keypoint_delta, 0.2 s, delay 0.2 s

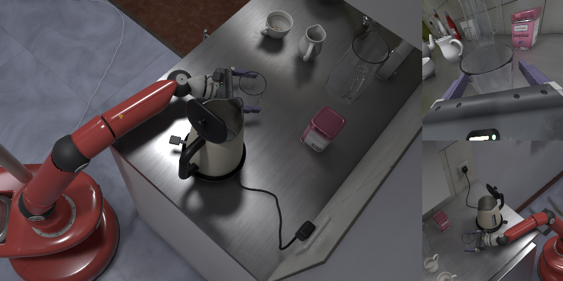R 189 980 608, 98 18 2, 2 0 -100, 110. Camera 1935, 6 91 41, 100 -6 0

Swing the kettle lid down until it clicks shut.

R430467495501497499500500499
